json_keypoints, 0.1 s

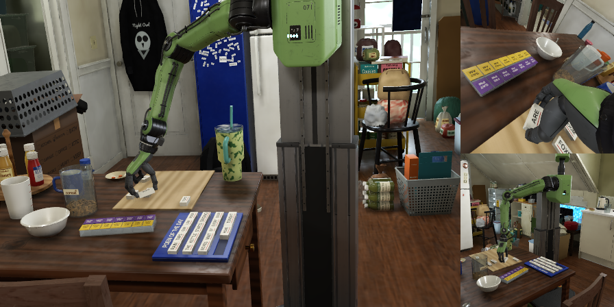R 78 -574 68, -7 21 -98, 58 -79 -21, 51, tips 16 13 124, 24 79 125, 6 79 125, -10 43 56. Base. Camera 1499 257 653, -90 -32 -28, -32 95 -7
{"arm": {"points": [86.8, -598.7, 185.6, 57.6, -545.9, 75.9, 98.5, -602.1, 61.0], "thumb": [15.8, 12.7, 124.3], "index": [24.1, 78.8, 125.3], "middle": [6.1, 78.8, 125.2], "ring": [-10.0, 43.0, 55.8]}, "base": [0.0, 0.0, 0.000]}

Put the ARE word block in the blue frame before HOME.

{"arm": {"points": [83.7, -591.0, 185.3, 65.9, -543.7, 72.9, 90.6, -593.5, 62.3], "thumb": [17.1, 26.6, 122.4], "index": [23.5, 71.7, 124.6], "middle": [6.3, 72.5, 123.6]}}
